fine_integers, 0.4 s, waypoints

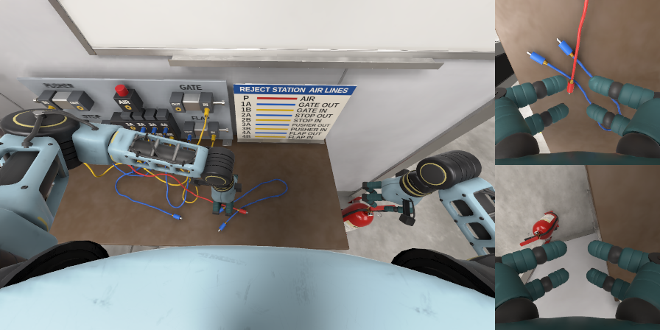R 288 -387 131, 0 0 -100, 29 96 0, 20, tips 19 -18 109, 19 18 109, -19 18 109, -19 -18 109. L 303 70 95, 0 1 -100, 99 -11 -1, 20, tips 19 18 109, 19 -18 109, -19 -18 109, -19 18 109. Base. Head 1 62. Camera 117 0 676, 47 1 -88, 2 -100 0
28821,-38660,13075,-4618,-31069,-21,1959,1857,-1787,10910,1857,1792,10892,-1857,1792,10892,-1857,-1781,10902,30308,7022,9459,-23274,-20938,-56,2018,1852,1837,10900,1857,-1801,10898,-1857,-1782,10881,-1857,1846,10893,0,0,0,221,10790

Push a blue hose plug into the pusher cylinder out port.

28813,-38703,13055,-4618,-31070,-24,2039,1857,-1844,10858,1857,1818,10906,-1857,1818,10906,-1857,-1826,10910,27970,1056,3901,-25051,-18879,-46,2015,1851,1863,10913,1857,-1806,10889,-1857,-1776,10890,-1857,1823,10881,-6,-1,0,215,10784
